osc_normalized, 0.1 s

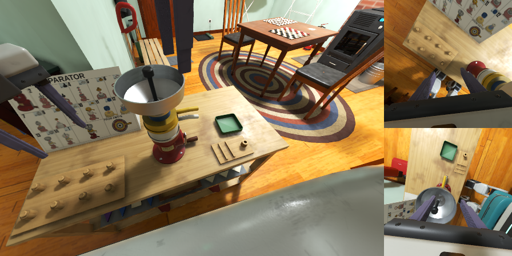R 426 -62 404, 1 1 -100, -98 -19 -1, 80. L 382 225 281, 0 0 -100, 75 -66 0, 80. Base. Head -15 52. Camera 143 -20 521, 60 -16 -78, -26 -96 0

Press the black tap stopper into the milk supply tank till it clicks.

[-0.058, -0.122, -0.007, 0.000, 0.000, 0.000, -0.25, 0.000, 0.000, 0.000, 0.000, 0.000, 0.000, -0.25, 0.000, 0.000, 0.000, 0.000, 0.000]
